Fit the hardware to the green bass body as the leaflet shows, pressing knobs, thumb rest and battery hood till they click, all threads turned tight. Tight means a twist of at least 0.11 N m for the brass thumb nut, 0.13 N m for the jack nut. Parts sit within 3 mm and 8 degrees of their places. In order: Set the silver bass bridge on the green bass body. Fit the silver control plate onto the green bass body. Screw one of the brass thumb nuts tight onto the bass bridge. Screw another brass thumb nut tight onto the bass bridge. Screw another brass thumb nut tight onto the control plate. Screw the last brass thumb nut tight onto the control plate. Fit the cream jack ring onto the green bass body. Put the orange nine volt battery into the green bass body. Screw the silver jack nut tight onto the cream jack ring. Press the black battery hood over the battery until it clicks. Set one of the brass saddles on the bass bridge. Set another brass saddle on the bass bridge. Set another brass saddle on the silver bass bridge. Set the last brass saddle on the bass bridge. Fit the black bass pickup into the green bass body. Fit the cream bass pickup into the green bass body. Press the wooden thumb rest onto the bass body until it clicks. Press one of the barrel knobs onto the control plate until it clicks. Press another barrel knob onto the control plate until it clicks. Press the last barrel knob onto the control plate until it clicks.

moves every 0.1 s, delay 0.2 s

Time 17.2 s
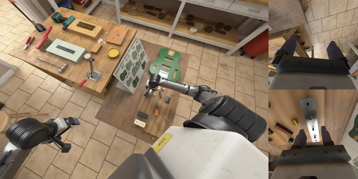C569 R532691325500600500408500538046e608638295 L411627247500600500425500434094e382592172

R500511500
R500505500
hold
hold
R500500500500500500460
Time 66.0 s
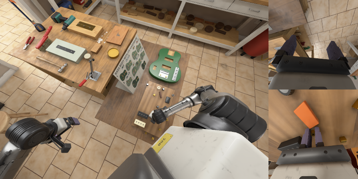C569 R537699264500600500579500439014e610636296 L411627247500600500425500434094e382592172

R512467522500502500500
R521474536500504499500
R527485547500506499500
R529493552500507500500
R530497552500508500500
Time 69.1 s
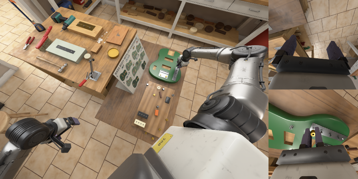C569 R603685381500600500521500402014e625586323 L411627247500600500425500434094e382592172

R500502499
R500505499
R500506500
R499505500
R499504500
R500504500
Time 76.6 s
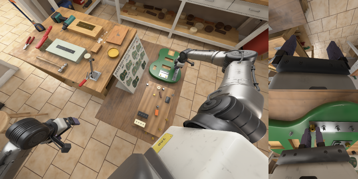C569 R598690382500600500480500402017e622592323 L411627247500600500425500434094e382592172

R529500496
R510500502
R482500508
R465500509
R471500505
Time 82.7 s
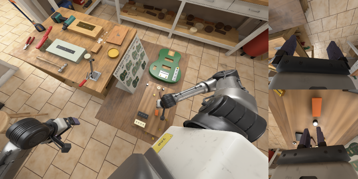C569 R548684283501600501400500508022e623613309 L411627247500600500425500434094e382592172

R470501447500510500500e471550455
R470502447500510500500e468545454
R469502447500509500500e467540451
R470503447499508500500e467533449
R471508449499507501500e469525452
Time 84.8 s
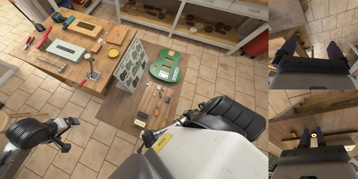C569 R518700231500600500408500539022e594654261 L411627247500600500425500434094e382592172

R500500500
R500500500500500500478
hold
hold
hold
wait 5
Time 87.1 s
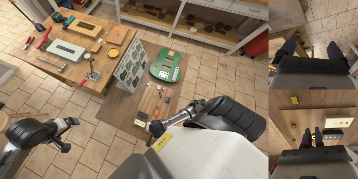C569 R530683249500600500402500521014e605646280 L411627247500600500425500434094e382592172

R530499547500478499500e525448549
R530498547500478499500
R529498546500477500500
R529499545500476500500
R529499546500476500500
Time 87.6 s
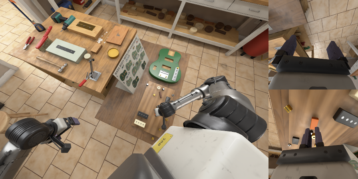C569 R546682275500600500402500481014e619620307 L411627247500600500425500434094e382592172

R529498546500476500500
R529498546501475500500
R529498545500475500500
R529499546500476500500
R529498547500477500500
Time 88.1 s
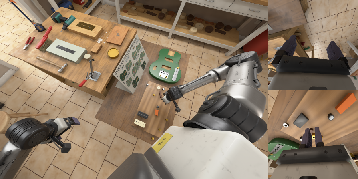C569 R562681300500600500420500440014e626590320 L412627247500600500425500434094e382592172

R530498547500478500500
R530498547501478500500
R530499547501479500500
R531500548500481499500
R530503547500483499500
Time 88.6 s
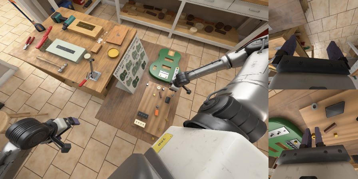C569 R578680325500600500452500412014e628570322 L412627247500600500425500434094e382592172

R527506542500485500500
R519511529500490500500
R510513516500494500500
R504510505
R501504501
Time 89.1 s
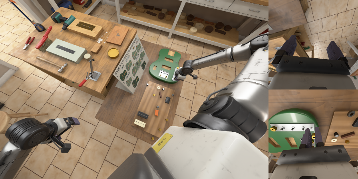C569 R592683348500600500478500402014e628568322 L412627247500600500425500434094e382592172

hold
hold
hold
hold
hold
hold
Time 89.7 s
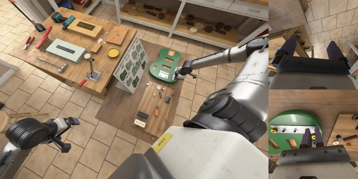C569 R593685349500600500481500402014e628570322 L411627247500600500425500434094e382592172

R500502499
R500504499
R501505499
R501505499
R500505500
R500505500
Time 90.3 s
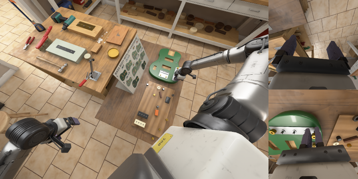C569 R593687349500600500481500402014e628571322 L411627247500600500425500434094e382592172

R500504501
R500504500
R500504500
R500505500
R500500500
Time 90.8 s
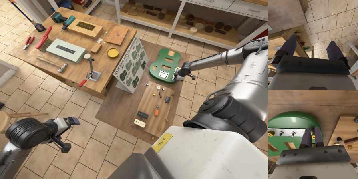C569 R593689349500600500481500402014e628574322 L412627247500600500425500434094e382592172

hold
hold
hold
hold
hold
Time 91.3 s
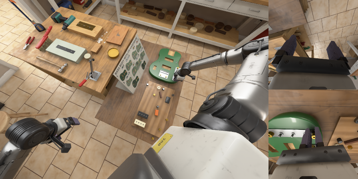C569 R593689349500600500481500402014e628574322 L411627247500600500425500434094e382592172

R500496501
R500493500
R500491500
R500492500
R499495500
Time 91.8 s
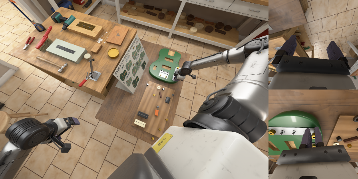C569 R593687349500600500481500402014e628572322 L411627247500600500425500434094e382592172

hold
hold
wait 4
R501501500
R501503500
R501505500
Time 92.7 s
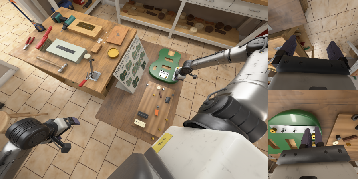C569 R593685349500600500481500402014e628570322 L411627247500600500425500434094e382592172

R500505500
R500505500
R500504500
R500504500
R500505500
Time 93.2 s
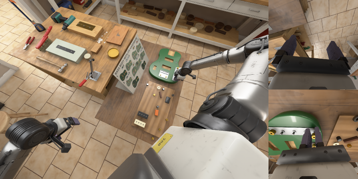C569 R593687349500600500481500402014e628572322 L411627247500600500425500434094e382592172

R500505500
R500505500
R500500500
hold
hold
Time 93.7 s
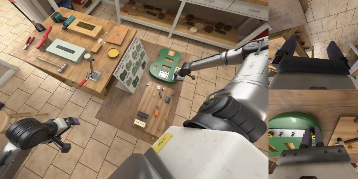C569 R593690349500600500481500402013e628574322 L412627247500600500425500434094e382592172

hold
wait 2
R500497500501508501500
R500497499501515501500
R500497499500518500500
R500497499500518500500
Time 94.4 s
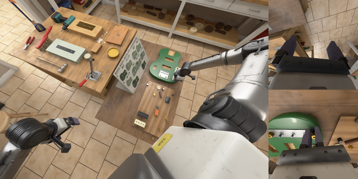C569 R593690349500600500476500403013e628574322 L411627247500600500425500434094e382592172

R499497499500518500500
R499497499500517500510
R500497500500510501504
R498497502
R488497511
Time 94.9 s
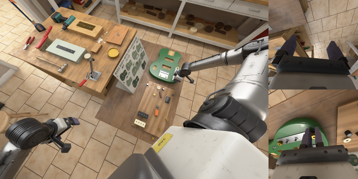C569 R593690348500600500446500416013e628574322 L411627247500600500425500434094e382592172

R478500518501500500500
R481501512
R492500501
R513500487
R528501478
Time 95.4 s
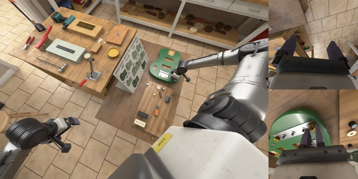C569 R586689352499600501443500418017e627578323 L411627247500600500425500434094e382592172

R525501485
R510500499
R487500514
R472500522
R475499517
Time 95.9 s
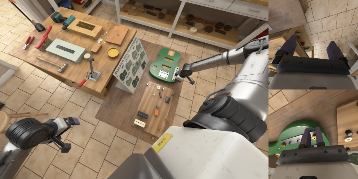C569 R594689347500600501443500418018e628572322 L412627247500600500425500434094e381592172

R490499503
R513500487
R528501478
R524500486
R509500500
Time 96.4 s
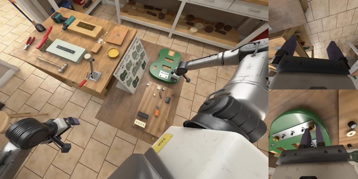C569 R588689350500600501443501418017e627576322 L411627247500600500425500434094e382592172

R487500514
R472500522
R475500516
R490499503
R513500487
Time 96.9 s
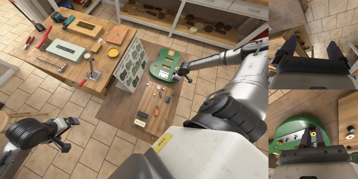C570 R589689351500600500443500418018e627577322 L412627247500600500425500434094e382592172

R528501479
R524500485
R509500499
R487500514
R472500522
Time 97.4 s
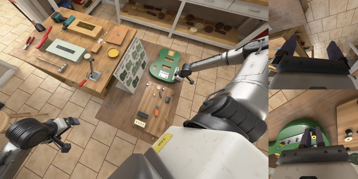C569 R594689347500600501443501418017e628573322 L412627247500600500425500434094e381592172

R475500516
R490499503
R513500487
R528500479
R524500485
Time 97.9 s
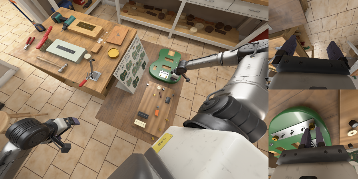C569 R586689352499600501443501418017e627578322 L411627247500600500425500434094e382592172

R510501499
R487501514
R472500522
R475499517
R490499503
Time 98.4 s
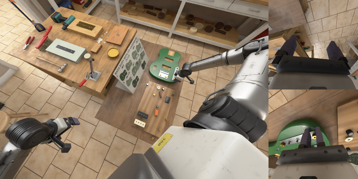C570 R592690348500600500443500418017e628574322 L412627247500600500425500434094e382592172

R513500487
R528501478
R524500486
R509500499
R486500514
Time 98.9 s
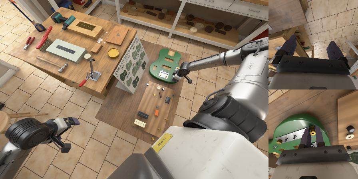C569 R592689348500600501443501418017e628574322 L411627247500600500425500434094e382592172

R472500522
R476499516
R490499503
R512500487
R527501479
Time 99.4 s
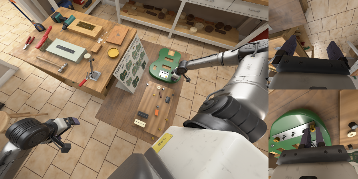C569 R586689352499600501443500418017e627578322 L411627247500600500425500434094e382592172

R524501486
R509500499
R487500514
R472500521
R476499516
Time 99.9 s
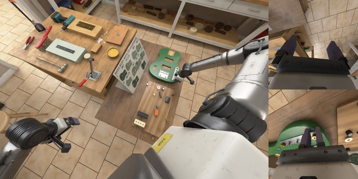C569 R594689347500600501443501418017e628573322 L412627247500600500425500434094e382592172

R491499502
R513500486
R528501478
R524501485
R509501499
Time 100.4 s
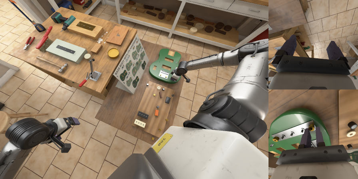C569 R588689350500600501443501418018e627577322 L411627247500600500425500434094e382592172

R487500514
R472499522
R476499516
R490499503
R513500487
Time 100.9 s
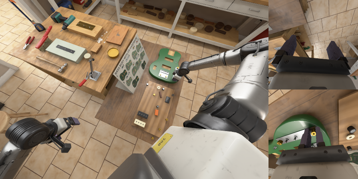C570 R589690351500600500443500418017e627577322 L412627247500600500425500434094e382592172

R528501478
R524500486
R510500499
R494500507
R485500510
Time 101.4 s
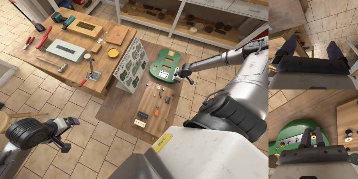C569 R594690347500600501443501418017e628573322 L412627247500600500425500434094e381592172

R487500508
hold
hold
R501500500500500500483
hold
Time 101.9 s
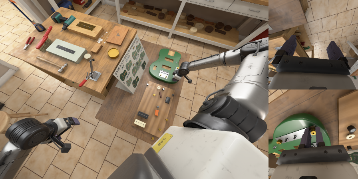C569 R590690350500600501443501418017e628576322 L411627247500600500425500434094e382592172

hold
hold
hold
hold
R500500501500522500500
R500500501500545500500
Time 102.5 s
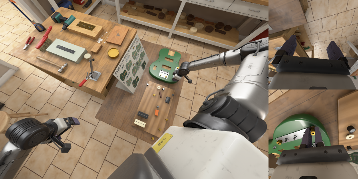C569 R590690349499600501443500418013e628576322 L411627247500600500425500434094e382592172

R500500501500553500500
R500500501500550500500
R500500500500532500500
R500500500500513500500
hold
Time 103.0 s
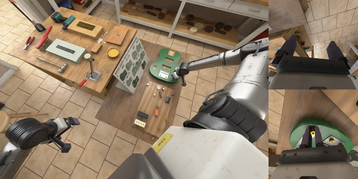C569 R590690350500600501404500473013e627576322 L411627247500600500425500434094e382592172

hold
R500500500500500500510
R500500500500500500508
hold
hold
hold
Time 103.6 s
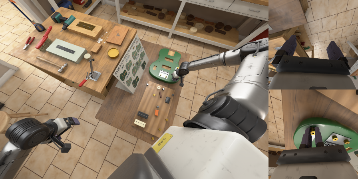C569 R590690350500600501401500483016e627576322 L411627247500600500425500434094e382592172

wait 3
R500493500
R497485498
R485482493500497500500
R472484486500492500520
R461490481500487500500
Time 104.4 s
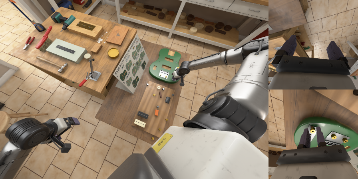C569 R590687349500600501401500483022e628573322 L411627247500600500425500434094e382592172

R456496478500483500500
R454501478500481500500
R456504478500480500500
R459507480500483500500
R464510482500486500500e488536500
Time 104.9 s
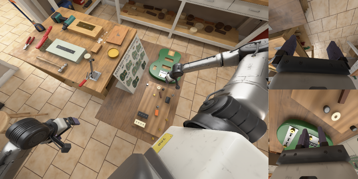C569 R570682339500600501409501459033e626580322 L412627247500600500425500434094e382592172

R476513488500491500500
R488513494500495500500
R497509498
hold
hold
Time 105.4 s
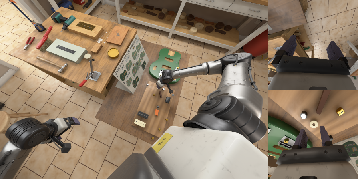C569 R554688332500600501420501440042e622597322 L411627247500600500425500434094e382592172

hold
hold
R501504500
R501509499
R500516499499500501500
R500519499
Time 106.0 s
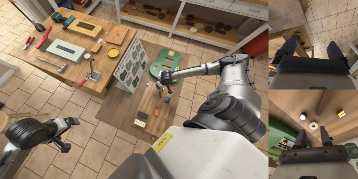C569 R554690331500600501421501439042e621598322 L412627247500600500425500434094e382592172

R501517499
R500511499
R500506500
hold
hold
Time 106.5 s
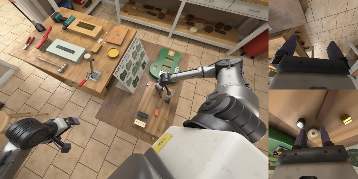C569 R554697331499600500421499439042e620603320 L411627247500600500425500434094e382592172

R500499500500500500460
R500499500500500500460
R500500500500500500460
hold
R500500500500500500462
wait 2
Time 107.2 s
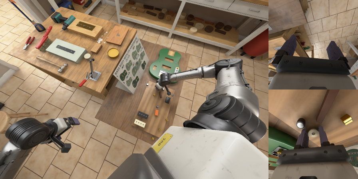C569 R554698331499600500421499439029e620603320 L411627247500600500425500434094e382592172

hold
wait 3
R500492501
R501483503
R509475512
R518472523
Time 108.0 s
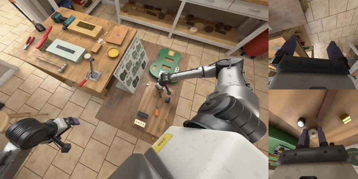C569 R554695331499600500421500439027e620602320 L411627247500600500425500434094e382592172

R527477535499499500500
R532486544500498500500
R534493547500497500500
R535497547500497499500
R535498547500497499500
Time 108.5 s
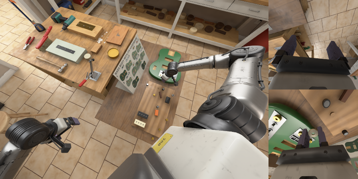C569 R567684348499600500422499438028e624587323 L412627247500600500425500434094e382592172

R535498547500497500500
R535498547501497500500
R535499547501497500500
R534499547500497500500
R534500547500497499500
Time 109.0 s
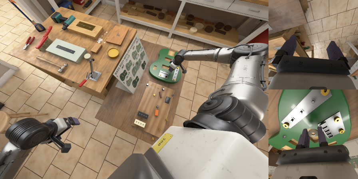C569 R586683374499600500425499434027e624584324 L412627247500600500425500434094e382592172

R532504544
R528508538501498499500
R519512524
R510514512
R503510504
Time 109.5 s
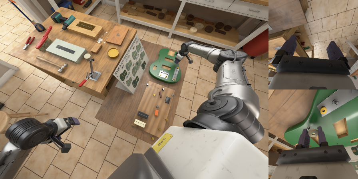C569 R602685396499600500428499431027e616597326 L412627247500600500425500434094e382592172

hold
hold
hold
R500500500
hold
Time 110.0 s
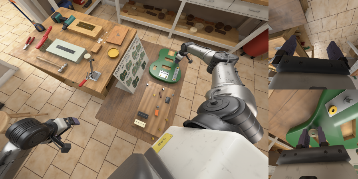C569 R604688398500600500428500430027e612602328 L412627247500600500425500434094e382592172

R500500500
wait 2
R500501500
R500503500
R500505500
R500506500
R500506501
R500505501
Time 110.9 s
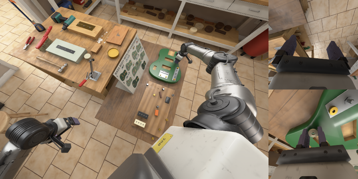C569 R604689398500600500428500430027e611603328 L412627247500600500425500434094e382592172

R500505500
R500505500
R500504500
hold
hold
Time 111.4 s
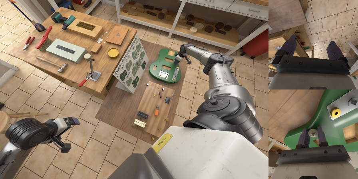C569 R604692398500600500428500430027e609605328 L412627247500600500425500434094e382592172

R500501500500500500510
hold
hold
hold
R501500500500500500500
hold
